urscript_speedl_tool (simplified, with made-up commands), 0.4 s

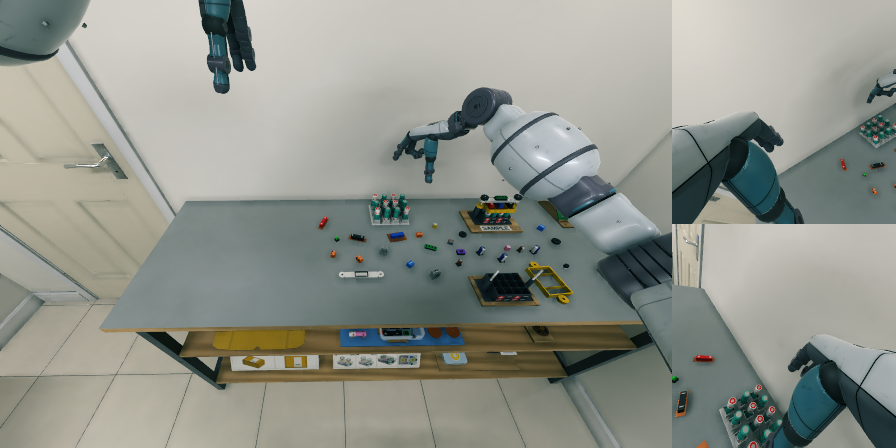R 246 410 689, -14 99 0, -57 -8 82, 85, tips 21 -14 152, 22 129 153, 9 54 93. L -168 94 465, 0 100 0, 2 0 -100, 119, tips 21 14 152, 30 -130 154, 6 -130 154. Base. Camera 646, 0 70 72, 100 0 0

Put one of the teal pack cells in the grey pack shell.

right: speedl(in_tool([0.053, 0.076, 0.013, 0.14, -0.18, -0.25]), a=5)
right: rq_move(72)
right: set_thumb([0.000, 0.000, 0.000])
right: set_index([0.000, 0.000, 0.000])
right: set_middle([0.000, 0.000, 0.000])
left: speedl(in_tool([0.000, 0.000, 0.000, 0.00, 0.00, 0.00]), a=5)
left: rq_move(0)
left: set_thumb([0.000, 0.000, 0.000])
left: set_index([0.000, 0.000, 0.000])
left: set_middle([0.000, 0.000, 0.000])
set_base([0.000, 0.000, 0.000])
